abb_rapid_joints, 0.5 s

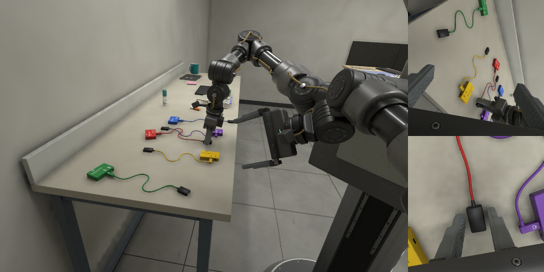R joints 40 115 -54 138 -67 -3 -11, 224 -563 16, 9 -11 -99, -74 -67 0, 32. L joints 96 -15 -75 117 -73 -43 35, 357 -248 182, 38 -78 -50, -18 -59 78, 110. Torso joints 629. Camera 755 105 454, -54 -71 -44, -81 59 5
T_ROB_R: MoveAbsJ [40.3,115.1,-54.1,138.4,-67.3,-3.3,-11.5], vmax, fine, tool0;
T_ROB_R: g_MoveTo 31.7;
T_ROB_L: MoveAbsJ [96.4,-14.9,-74.9,117.1,-72.9,-43.4,34.9], vmax, fine, tool0;
T_ROB_L: g_MoveTo 110.0;
Set_torso [628.8];

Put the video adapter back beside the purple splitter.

T_ROB_R: MoveAbsJ [40.3,115.6,-52.9,138.3,-67.9,-2.1,-11.5], vmax, fine, tool0;
T_ROB_R: g_MoveTo 12.0;
